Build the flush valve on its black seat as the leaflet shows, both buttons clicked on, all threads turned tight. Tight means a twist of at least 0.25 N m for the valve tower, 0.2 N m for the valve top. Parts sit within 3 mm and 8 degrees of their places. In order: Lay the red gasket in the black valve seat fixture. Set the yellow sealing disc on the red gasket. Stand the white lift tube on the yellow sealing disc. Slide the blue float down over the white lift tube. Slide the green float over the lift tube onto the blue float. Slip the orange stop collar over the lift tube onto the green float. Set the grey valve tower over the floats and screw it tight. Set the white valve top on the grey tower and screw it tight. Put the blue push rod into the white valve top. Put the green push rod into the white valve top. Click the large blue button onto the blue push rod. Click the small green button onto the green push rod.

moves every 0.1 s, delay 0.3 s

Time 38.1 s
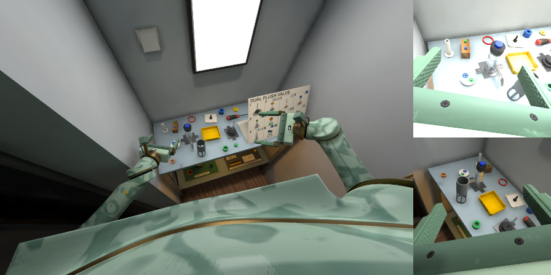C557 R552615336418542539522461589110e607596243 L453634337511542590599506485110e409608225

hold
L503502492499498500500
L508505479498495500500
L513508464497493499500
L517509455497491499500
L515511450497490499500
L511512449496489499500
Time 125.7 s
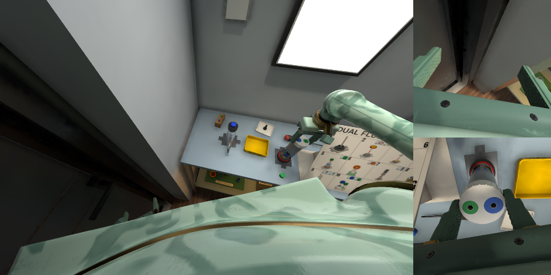C557 R600628325499600498401500513058e630563260 L430663270465562571590500544110e426593172

hold
hold
R500501500500521500500e500500500
R500501500500542500500
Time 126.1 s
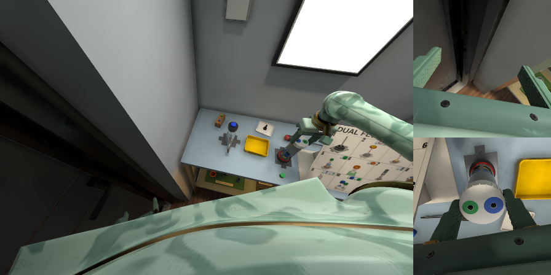C557 R600629325499600498401500513058e629563261 L430663270465562571590500544110e426593172

R500501500500552499500e502495502
R500501501500553499500
R500501501500553500500e501495502
R500501500500553500500
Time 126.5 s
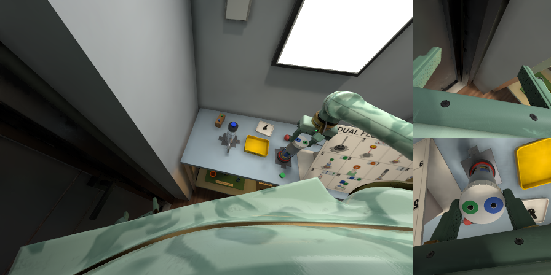C557 R600629325499600498412500548058e630563261 L430663270465562571590500544110e427593172

R500501500499553500500e501495502
R500501500499550500500
R500501500499535500500
R500501500499518500513
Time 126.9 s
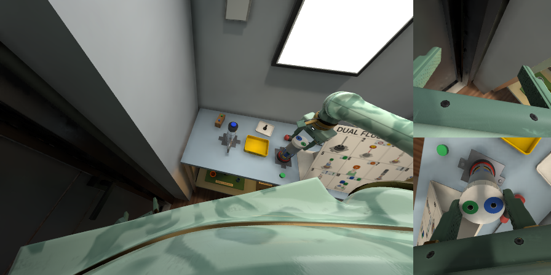C557 R600629325499600499469500595058e631560261 L430663270465562571590500544110e427593172

hold
hold
R500499500500500500500
R500499500500497500500
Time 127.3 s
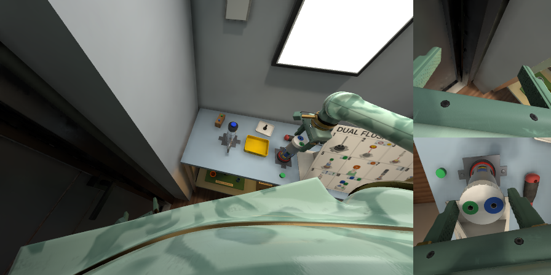C557 R600630325498600499512501599071e631558262 L430663270465562571590500544110e426593172

R500500500500478500500e499505499
R500500500500458500500
R500500499500448500500e498508498
R500499499500446500500
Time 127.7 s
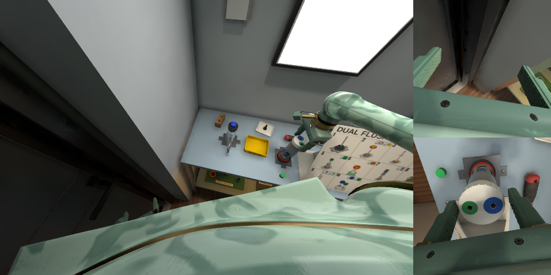C557 R600630325499600499508501600071e631558262 L430663270465562571590500544110e426593172

R500499499500445500500e498508496
R500499500500445500500
R500500500500445500500
R500501500500445500500e497508498
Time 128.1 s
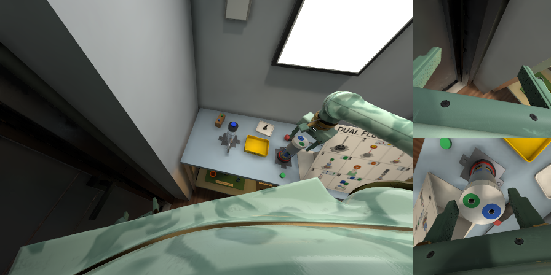C557 R600629325499600498439501579071e630560261 L430663270465562571590500544110e426593172

R500500499500445500500
R501499500500445500500e498508496
R501500500500446500500
R500500500500446500500e497508497
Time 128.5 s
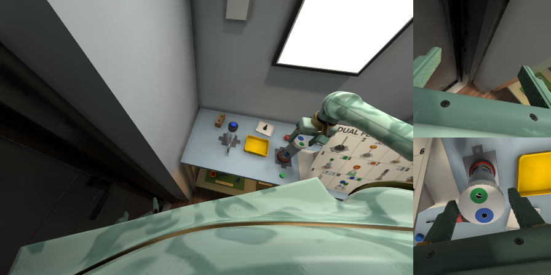C557 R600630325500600498400500502071e629564260 L430663270465562571590500544110e426593172

R500499500501445500500
R500500500501445500500e497508497
R500500500500445500500
R500500500500449500500e496508500
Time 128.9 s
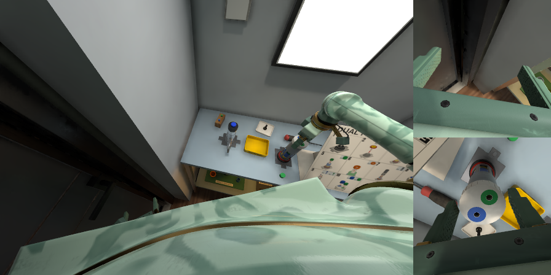C557 R600630325500600499427499431071e628567259 L430663270465562571590500544110e426593172

R500499500500467500500
R500500500500487500500
hold
R500500500500500500478
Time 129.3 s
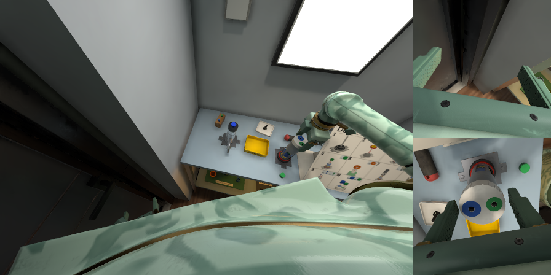C557 R600630325500600499486499401071e627570258 L430663270465562571590500544110e426593172

hold
hold
hold
R500500500500504500500
